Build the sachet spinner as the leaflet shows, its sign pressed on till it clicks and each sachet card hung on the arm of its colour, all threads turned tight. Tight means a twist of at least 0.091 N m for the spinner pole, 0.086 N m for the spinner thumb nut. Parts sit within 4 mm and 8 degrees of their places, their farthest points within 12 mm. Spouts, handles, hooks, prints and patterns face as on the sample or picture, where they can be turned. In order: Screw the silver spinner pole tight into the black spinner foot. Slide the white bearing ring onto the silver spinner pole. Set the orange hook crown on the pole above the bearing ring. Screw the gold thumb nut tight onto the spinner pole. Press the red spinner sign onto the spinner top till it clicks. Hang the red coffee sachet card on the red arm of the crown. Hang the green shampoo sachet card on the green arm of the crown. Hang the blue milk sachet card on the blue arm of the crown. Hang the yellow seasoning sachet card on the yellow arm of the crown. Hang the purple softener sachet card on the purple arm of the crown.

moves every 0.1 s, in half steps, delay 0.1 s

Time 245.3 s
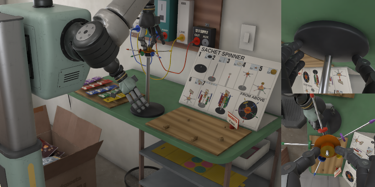C522 R509596623501600498559501581028t500475644i523589640m500521646r477589640e513511550 L504662624562578492500510599095t500557645i523444646m500445647r477445647e399576665

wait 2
Ri500502499r500502499
Rt500500501i500507495m500502501r500508495
Rt500498501i500510493m500504501r500510493
R499498498500496500500i500509493r500509493
R501498497500494500500i500507494r500506495
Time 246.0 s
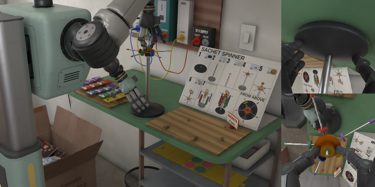C522 R509595623501600498558501581032t500474644i523598633m500524646r477598633e513511550 L504662624562578492500510599095t500557645i523444646m500445647r477445647e399576665

R501500497500488500500i500504496r500504496 Lt500500499
R501500497500480500500
R500500500500482500500i500502498r500503497
R499500498500488500500
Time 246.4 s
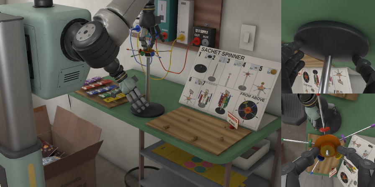C522 R509596623502600498548501587033t500474644i523602630m500525647r477599633e513510550 L504662624562578492500510599095t500557644i523444646m500445647r477445647e399576665

R501498497500492500500 Lt500500501
R501498497 Li500501500
hold
Rr500504496
Rt500501500m500498500r500503497
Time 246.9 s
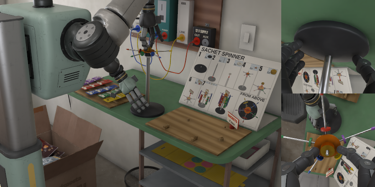C522 R509595623502600498545501589033t500474644i523602629m500524647r477600632e513510550 L504662624562578492500510599095t500557645i523445646m500445647r477445647e399576665

Rt500504500m500495500 Lt500499501
hold
Rm500495500
Rt500499500m500499500
Rt500510497i500498502m500484494r500502498
Rt500520492i500496504m500470485r500499501
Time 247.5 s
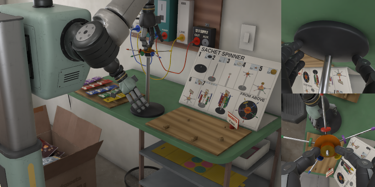C522 R509595623502600498545501589025t500476644i523602629m500519646r477599632e513510550 L504662624562578492500510599095t500557645i523445646m500445647r477445647e399576665

Rt500527488i500494505m500462478r500496503
Ri500494505r500494504
Rt500527488i500494505m500463479r500494505
R501498497i500494505r500493504
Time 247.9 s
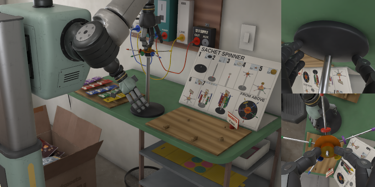C522 R509596623502600498545501589021t500478644i523596635m500517645r477593637e513510550 L504662624562578492500510599095t500557645i523445646m500445647r477445647e399576665

R501498497500504500500i500493505r500493504e496498500
R501498497500508500500r500493504e496498500
R501498497500516500500r500493504
R501498497500520500500i500496502r500493504
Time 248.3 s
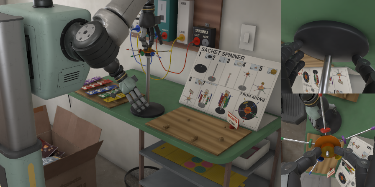C522 R508596623502600498551501586021t500479644i523589640m500518645r477585642e512510549 L504662624562578492500510599095t500557645i523445646m500445647r477445647e399576665

R501498497500518500500
R502498496500514500500t500525489i500496502r500496502
Ri500495503
hold
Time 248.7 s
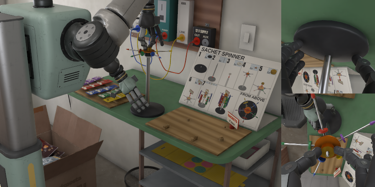C522 R509596623501600498559501581021t500479644i523584642m500518645r477579645e513511550 L504662624562578492500510599094t500557645i523445646m500445647r477445647e399576665

hold
Rt500513495i500499500m500480492 Lt500501500
Rt500501500i500502499m500499500
Rt500499500m500501500
hold
Rt500500499
Rt500499500m500500499
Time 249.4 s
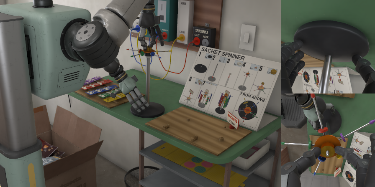C522 R509595623501600498559501581026t500476644i523584643m500520646r477579645e513511550 L504662624562578492500510599095t500557645i523445646m500445647r477445647e399576665

hold
Rt500499500
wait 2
R499500498500498500500
R499500498500494500500
R499500498500486500500
R501500497500478500500
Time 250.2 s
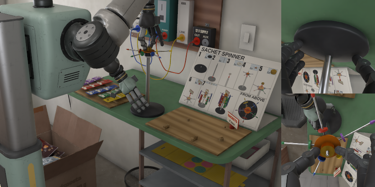C522 R509596623501600498556501583027t500475644i523584643m500521645r477579645e513510550 L504662624562578492500510599095t500557645i523445646m500445647r477445647e399576665

R501500497500480500500t500501500
R501498497501486502500
R499498498501492502500
Rm500500501
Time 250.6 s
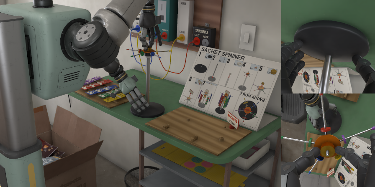C522 R509596623501600498545501589027t500476644i523584643m500521645r477579645e513510549 L504662624562578492500510599095t500557645i523445646m500445647r477445647e399576665

hold
hold
Rt500500501i500519486r500524484
Rt500503501m500496501
Rm500496500
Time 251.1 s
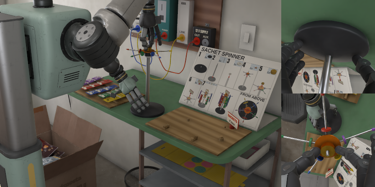C522 R509595623501600498544501590028t500476645i523593637m500521646r477590639e513510549 L504662624562578492500510599095t500557645i523445646m500445647r477445647e399576665

Rt500500501m500498500
Rt500511496i500499501m500483493r500500499
Rt500522490i500495504m500468483r500496503
Rt500531484i500494505m500457473r500494505
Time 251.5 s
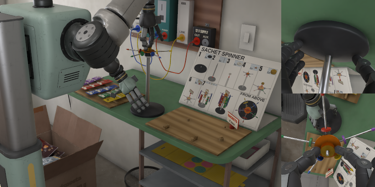C522 R509595623501600498544501590023t500477645i523602630m500518646r477601630e513510549 L504662624562578492500510599095t500557645i523445646m500445647r477445647e399576665

Ri500494505m500459474r500494505
Ri500494505m500458474r500494505
Rt500524489i500494505m500465481r500493505
Rt500518493i500493505m500472487r500493504
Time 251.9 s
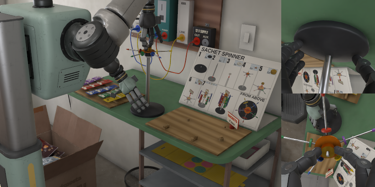C522 R508596623501600498544501590021t500479644i523595636m500518646r477594636e513510549 L504662624562578492500510599095t500557645i523445646m500445647r477445647e399576665

R502498499500504500500t500513496i500494504m500480492r500493504
R502498499500510500500r500493504
R501498497500520500500t500515494i500497502m500477490r500493504
R501500497500528500500t500519493m500473488r500493504
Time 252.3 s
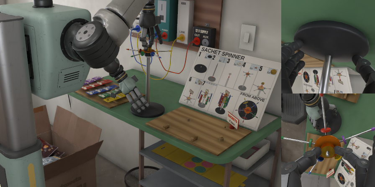C522 R508596623501600498549501587022t500478645i523588641m500518646r477586641e513511549 L504662624562578492500510599095t500557645i523445646m500445647r477445647e399576665

R502500496500526500500t500522491m500469485r500493504
R502498496500518500500t500524489m500465481
R501498497500510500500t500527487i500501499m500462477
Rt500529485m500458474
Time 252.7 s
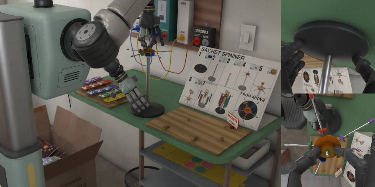C522 R509596623501600498562501578021t500479644i523587642m500518646r477579645e514512550 L504662624562578492500510599095t500557645i523445646m500445647r477445647e399576665

hold
Ri500498501
Rt500522490m500467483
Rt500508498i500499501m500488496
Rt500499500i500501499m500500501
Rm500501500
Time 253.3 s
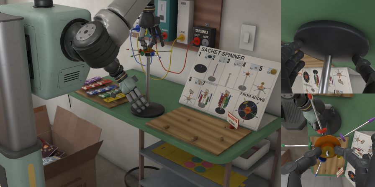C522 R509596623501600498563501578022t500478644i523586642m500518646r477578645e514512550 L504662624562578492500510599095t500557645i523445646m500445647r477445647e399576665

Rt500499500
R501500497m500500499
Rt500498499m500501499
hold
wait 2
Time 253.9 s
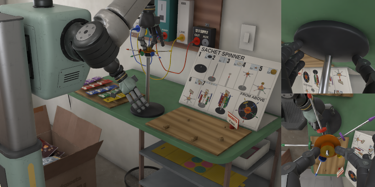C522 R509595623501600498563501578028t500475644i523587641m500521646r477578645e514512550 L504662624562578492500510599095t500557645i523445646m500445647r477445647e399576665

Rt500500501i500508495m500502501r500512493
Rt500500501i500511493m500503501r500517490 Lt500500501
Ri500512491r500518489
Ri500508493r500513491
Ri500505495r500509493
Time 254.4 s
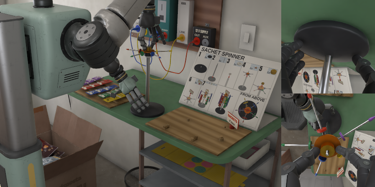C522 R509595623501600498563501578030t500475645i523598633m500523647r477595635e514512550 L504662624562578492500510599095t500557645i523445646m500445647r477445647e399576665

Rt500498500i500504497m500502500 L495512499
R499500498500498500500r500504496 L490502499
Rm500502500e492496502 L487492498
Rr500502498 L486482499t500501500
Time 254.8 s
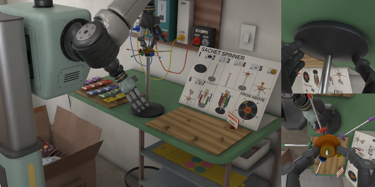C522 R509596623501600498562501578033t500474645i523603629m500525647r477601631e514511550 L503662624561579491500511599095t500557646i523445646m500445647r477445647e398575666

R498494497502502499500t500499500 L488474500
R500488496r500503498 L486478499t500500499
R501480495r500504496 L481484500
R502460492500498500500r500502498e475474494 L469480502e471482506
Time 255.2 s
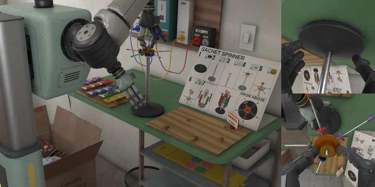C522 R509594623501600498563500578035t500473645i523603629m500526647r477601631e513510549 L500658624561579490500513599095t500558645i523445646m500445647r477445647e394573667

R506444483500492500500e470458481 L455470506
R519444449500480500500 L441464510500502500500
R535458414500466500500 L436460513505506501500
R548478394498452501500 L431458525517522506500
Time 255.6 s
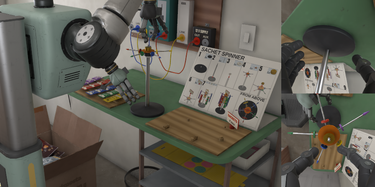C522 R512584616501600498554500584035t500473645i523603629m500526647r477603629e513501537 L489651627561579490501512599095t500557645i523445646m500445647r477445647e381567668

R554494388498446501500e537478403 L431454541528540509500
R555504390498440501500e536488401 L438460556535550512500
R554508395498434501500e537498406 L450468565538554512500
R563520404498430501500e532506418 L462474569538558512500
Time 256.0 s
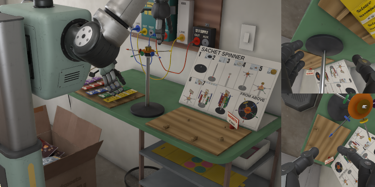C522 R523583592501600499514501599035t500473645i523603629m500526647r477602629e522498514 L474643636553584491530491595095t500557645i523445646m500445647r477445647e368558667

R576534417498426501500e530514433 L472478570535558512500
R584552442498424501500e540534462 L477482567532558514500
R589566465498422501500e548548487 L479482566532560514500
R591574480499420498500e551556504 L481484565529562513500
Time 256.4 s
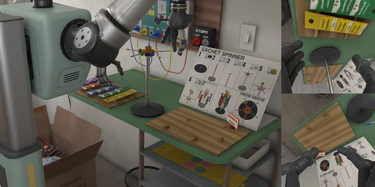C522 R540592577500600499459501591035t500473645i523603629m500526647r477602629e530504504 L468638652541591493569474568095t500557645i523445646m500445647r477445647e368552666

R591576488499420498500e545556513 L481484565527562514500
R588576491500422500500e542558519 L480484561524562513500
R586576492500424500500e543566521 L478484560523562514500
R587576494501426497500e541570522 L479482562520562514500
